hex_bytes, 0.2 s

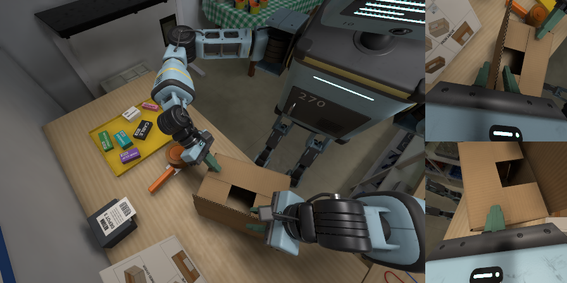R 15 573 247, 60 70 -40, -40 -18 -90, 0. L 105 501 80, -46 87 18, 35 -1 94, 30. Base. Camera 782, 0 85 52, 100 0 0

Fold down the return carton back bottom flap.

800800800800800800FF57C380086380980B809FFF800800800
